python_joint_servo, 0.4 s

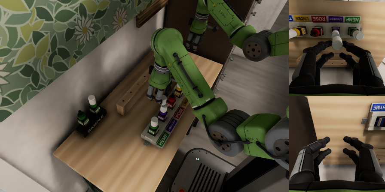R joints 23 -15 50 75 126 140 12, 432 -349 138, 0 0 -100, -2 100 0, 34, tips 19 -25 147, 18 25 147, -18 25 146, -18 -25 146. L joints -21 -16 41 93 104 165 36, 404 75 169, 0 1 -100, -1 100 1, 23, tips 18 19 147, 18 -19 147, -18 -15 146, -18 15 146. Torso joints 839. Base. Camera 208 511 763, 32 -53 -78, -84 -54 2
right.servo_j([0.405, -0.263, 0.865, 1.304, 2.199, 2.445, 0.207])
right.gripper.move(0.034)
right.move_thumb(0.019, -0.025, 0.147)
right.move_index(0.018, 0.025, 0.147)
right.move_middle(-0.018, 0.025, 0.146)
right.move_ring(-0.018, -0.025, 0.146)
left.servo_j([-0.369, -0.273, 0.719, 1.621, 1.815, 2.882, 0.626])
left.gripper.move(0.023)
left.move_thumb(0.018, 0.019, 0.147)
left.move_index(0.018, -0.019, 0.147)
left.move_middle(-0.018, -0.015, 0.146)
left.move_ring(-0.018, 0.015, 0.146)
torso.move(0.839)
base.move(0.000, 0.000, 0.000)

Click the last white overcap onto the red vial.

right.servo_j([0.406, -0.265, 0.866, 1.306, 2.199, 2.446, 0.207])
left.servo_j([-0.571, -0.055, 0.440, 1.663, 1.904, 2.797, 0.912])
left.gripper.move(0.007)
left.move_thumb(0.018, 0.013, 0.145)
left.move_index(0.018, -0.009, 0.143)
left.move_middle(-0.018, -0.011, 0.144)
left.move_ring(-0.018, 0.012, 0.144)
